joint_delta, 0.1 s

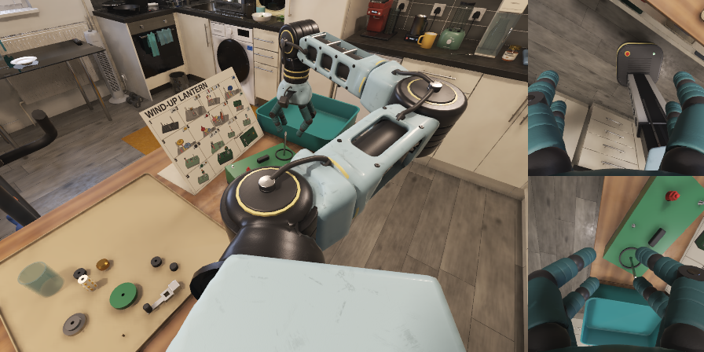R joints 84 141 -80 93 -86 96 148, 55 -677 248, -1 -2 -100, 96 -27 0, 39, tips 19 -28 130, 19 27 131, -19 27 131, -19 -27 131. L joints 125 68 -94 129 -61 103 -26, 328 226 345, 0 0 -100, 0 -100 0, 112, tips 19 66 131, 19 -66 131, -19 -66 131, -19 66 131. Torso joints 800. Base. Head -83 44. Camera 60 -83 625, 9 -71 -69, -99 -12 0

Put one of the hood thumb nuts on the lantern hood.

R506481514635524508374501t500500500i500500500m500500500r500500500 L502499502497504503500500 T497 B500500500 E501500
